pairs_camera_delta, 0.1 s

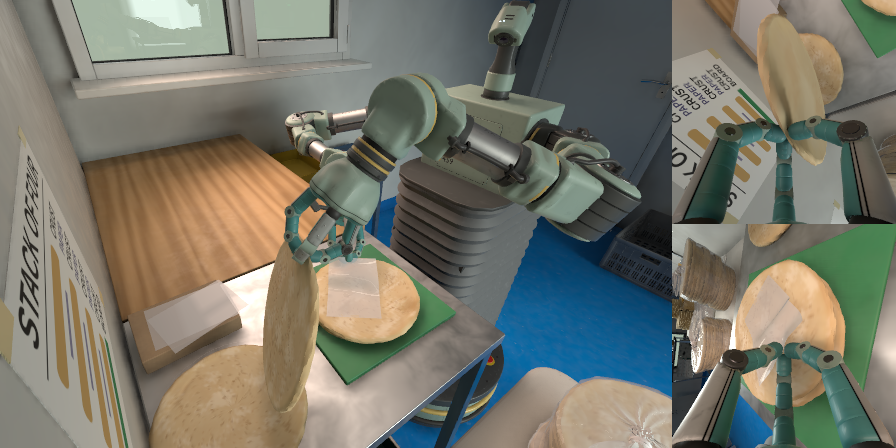R 29 78 816, 5 95 -31, -7 31 95, 3, tips 0 -10 147, 8 5 146, -8 5 146. L -52 45 474, -59 77 26, 74 37 57, 1, tips 0 14 133, 5 -3 133, -5 -3 133. Base. Camera 583, 3 -83 -55

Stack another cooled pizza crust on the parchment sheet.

R: position x=-1 y=+7 z=+10 rotation rx=+1.4 ry=+0.0 rz=+0.1 grip=+3 thumb thumb_x=+0 thumb_y=-3 thumb_z=+0 index index_x=+2 index_y=+1 index_z=+0 middle middle_x=-2 middle_y=+1 middle_z=+1 | L: position x=+0 y=-1 z=+0 rotation rx=-0.1 ry=+0.0 rz=+0.1 grip=+10 thumb thumb_x=+0 thumb_y=-17 thumb_z=-12 index index_x=-22 index_y=+12 index_z=-22 middle middle_x=+21 middle_y=+12 middle_z=-23 | base forward=+0 left=+0 turn_left=+0.0
